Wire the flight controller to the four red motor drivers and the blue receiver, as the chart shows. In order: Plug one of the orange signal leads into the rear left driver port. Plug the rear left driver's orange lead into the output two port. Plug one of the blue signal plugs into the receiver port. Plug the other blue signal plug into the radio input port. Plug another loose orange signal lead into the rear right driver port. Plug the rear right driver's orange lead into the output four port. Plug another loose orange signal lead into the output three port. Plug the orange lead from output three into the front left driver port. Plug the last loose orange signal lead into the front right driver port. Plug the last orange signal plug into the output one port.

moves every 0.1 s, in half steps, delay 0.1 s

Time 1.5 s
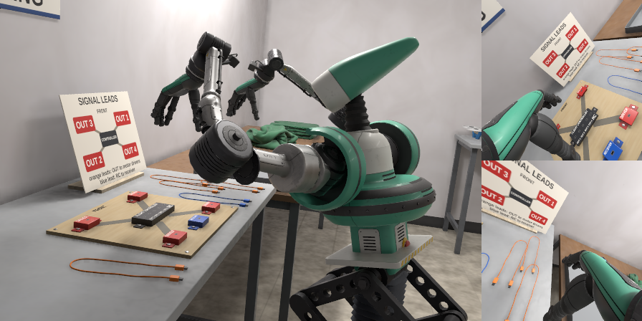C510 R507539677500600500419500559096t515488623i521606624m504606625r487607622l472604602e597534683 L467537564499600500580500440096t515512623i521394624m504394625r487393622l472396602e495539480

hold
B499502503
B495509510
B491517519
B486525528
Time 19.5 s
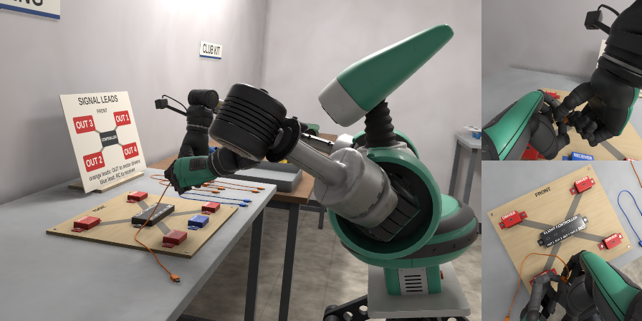C510 R473571542506566425477574564000t517539607i518560608m506543574r490540566l479539560e541545611 L473573545478571567598512518002t517466606i518442607m507455563r490457556l478458551e506519435

Rt503519486i504481487l501500497
Rt503520485i503480486m500500497r500500497
Rt503521486i502479486m500500497r500500497l501501497
Rt504521485m500500497r500500497
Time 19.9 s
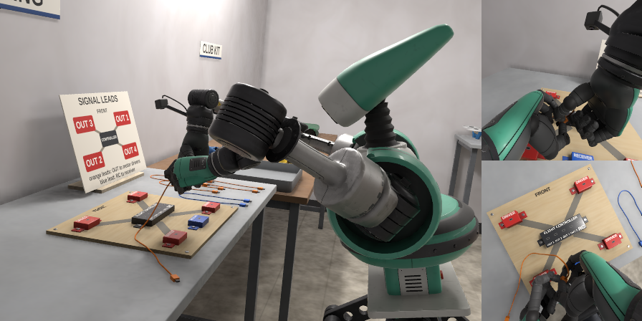C510 R473571542506566425477574564000t517540606i519558608m506543571r490540563l479539557e541545611 L473572545478571567598512518002t517466606i518442607m507455563r490457556l478458551e506519435

Ri504479485m500500497r500500497l500500498
Rm500500497r500500497l500500498
hold
Rm500500497r500501497l500501498
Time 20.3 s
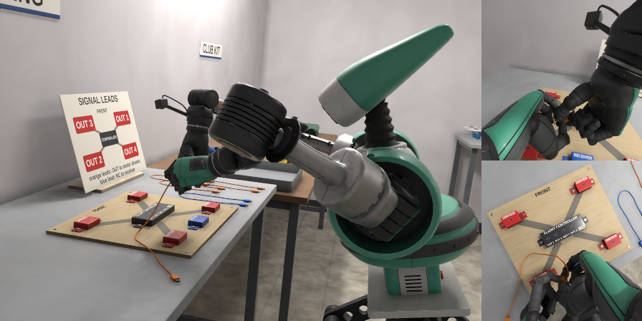C510 R473571542506566425477574564000t517540606i519558608m506543567r490540559l479540554e541545611 L473573545478571567598512518002t517466606i518442607m507455563r490457556l478458551e506519435

Lt500495499i501506497
Lt500498500i500502499
Rm500501498r499501499l500501499 Lt500501500i500499500
Lt500502500
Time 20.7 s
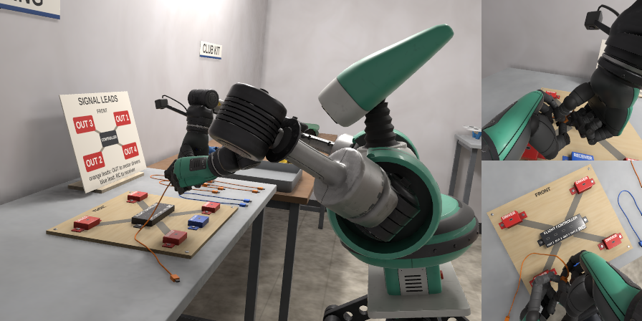C510 R473571542506566425477574564000t517540606i519558608m506543564r490541557l479540552e541545611 L473573545478571567598512518003t517466606i518442607m507455563r490457556l478458551e506519435

Lt500502500i500498500
Rm500501499r500502499l500501499 Lt500503500i500497500
Lt500506501i499493500m500500502r500501501l500501501
Lt499510500i498489500m500501506r500501502
Lt498512501i498485500r500502506l501502505
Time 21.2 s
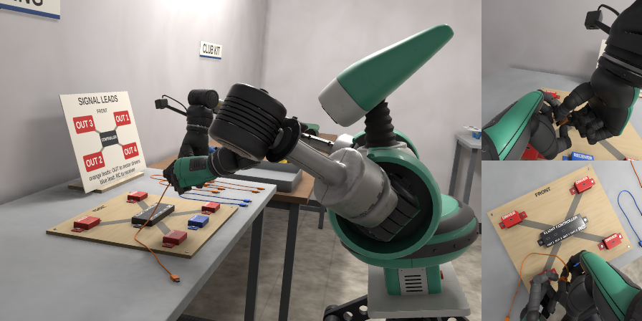C510 R473571542506566425477574564000t517539606i519558608m506545562r490543556l478542551e541545611 L473573545478571567598512518011t517472607i518436608m507456564r490457556l478459551e506519435

Lt497515507i498484507m500500506r500501504l501501504
Lm500500506r500503504l501501506
Lr500501505
Lt500503501l500501504
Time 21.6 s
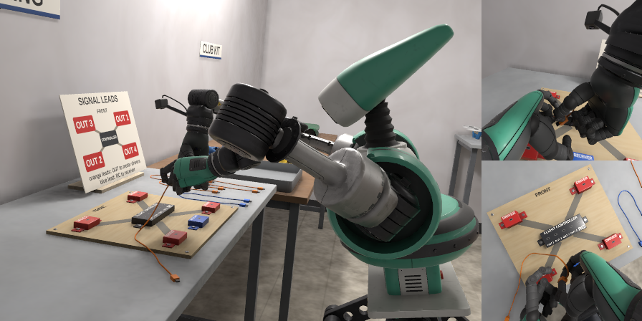C510 R473571542506566425477574564000t517539606i519558608m506545562r490543556l478542551e541545611 L473573545478571567598512518035t515488613i515418614m507456572r490460562l479460557e506519435

Lt500501500r500499503l500500502
L501498497t501500500
L502498488
L505498479
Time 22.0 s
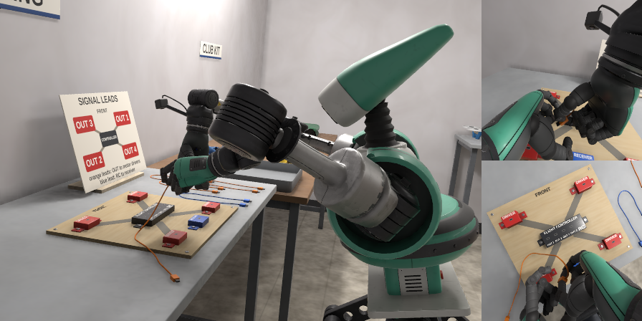C510 R473571542506566425477574564000t517539606i519558608m506545562r490543556l478542551e541545611 L473572544478571567598512518037t515489614i515418615m507456574r490460566l478461560e506519435

L506496461500502500500
L506496450500504500500e522506442
R500500496503496503500 L496498448497510503500e526510436
R499502492507492506500 L485504452491518506500e526518436
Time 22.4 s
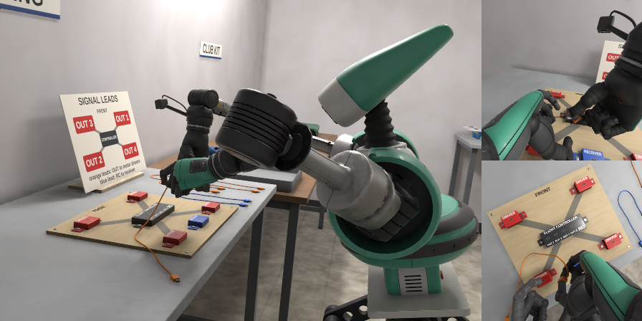C510 R473571542506566425477574564000t517539606i519558608m506545562r490543556l478542551e541545611 L474572536480571567598513516037t515489614i515418615m507456574r490460566l478461560e509520427

R499506486511486511500 L475508458488526507500e526522440
R496512480516478513500 L466512464488530509500e524524447
R497512475519474514500 L461512466487534510500e520534453
R497512475519474516500 L463514465485534510500e516540459
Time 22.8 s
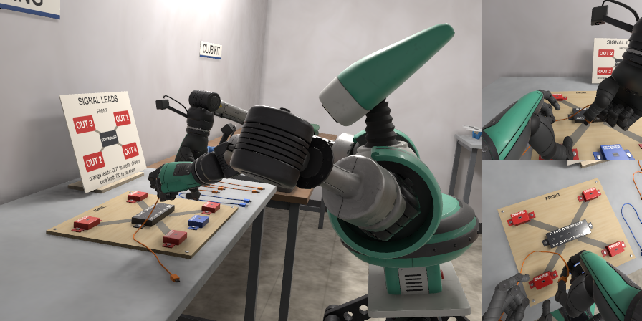C510 R472573539509574433463565566000t517539606i519558608m506545562r490543556l478542551e540544609 L468574527488576564598519495037t515489614i515418615m507456574r490460566l478461560e514525414

R497512475520474518500 L472514462485534510500e519538460
R497510475520474518500 L486510458487534510500e523534461
R499512475520474518500 L509508451487534510500e533540453
R498512473517472517500 L527506444485534512500e542546449
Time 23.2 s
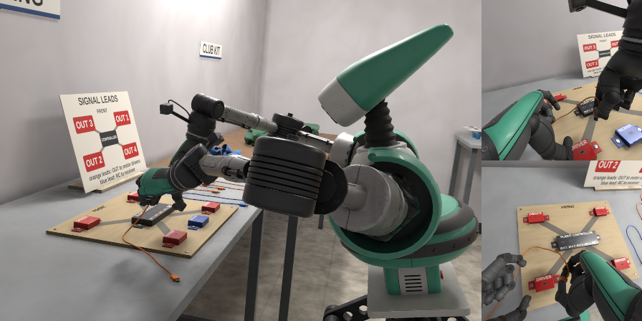C510 R472576534511584447443549566000t517539606i519558608m506545562r490543556l478542551e537542605 L464577519498582558592524469037t515489614i515418615m507456574r490460566l478461560e519533406

R499512475519472516500 L538504440485534512500e550548448
R499512475520474518500 L544504442485534510500
R499512475518474519500 L542510449485534510500
R499514475519474516500 L536516460487532510500
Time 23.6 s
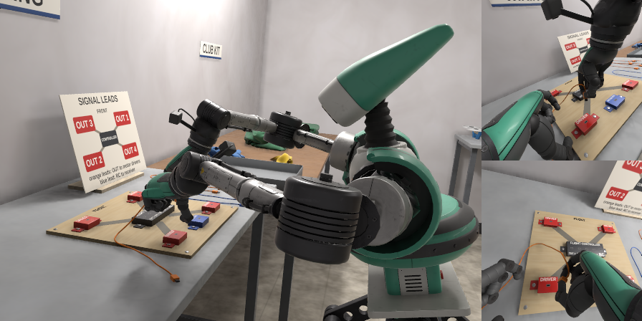C510 R471579529509592461425532558000t517539606i519558608m506545562r490543556l478542551e535541602 L472578506504587549580527446037t515489614i515418615m507456574r490460566l478461560e529542395

R499514477519474516500 L522520474490524506500
R499516481519474516500 L512518487493516505500
R499520487518472519500 L505510496496510501500
R502522493518472519500 L502502499498504501500
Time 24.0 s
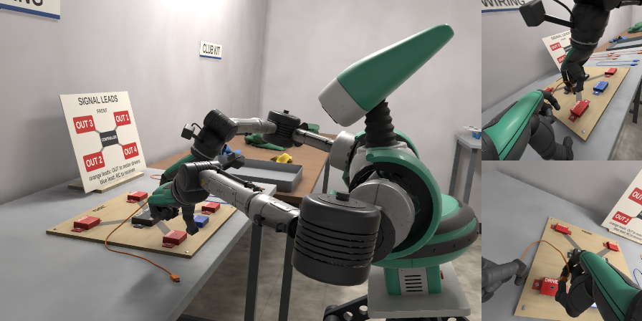C510 R471583525504597476412514545000t517539606i519558608m506545562r490543556l478542551e534540599 L476582501507590542569527432037t515489614i515418615m507456574r490460566l478461560e534547391

R503524497519474516500
R503522497517478515500
R503516497513482510500t505520485i505479483 L500500500
R502510499507488508500
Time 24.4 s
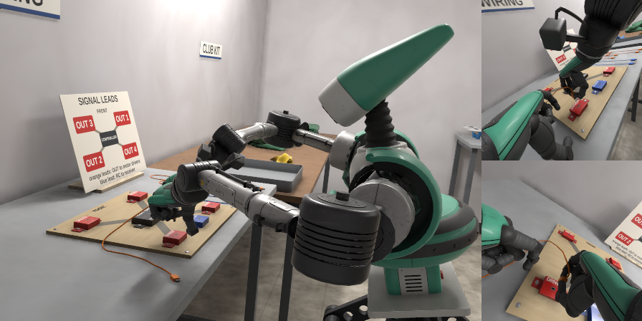C510 R471588525495599489404499529000t517539606i519558608m506545562r490543556l478542551e534540600 L476582501507591542568526432037t515489614i515418615m507456574r490460566l478461560e534547391

R500504500504494505500
R500502500
hold
hold
Lt501500501i503503502
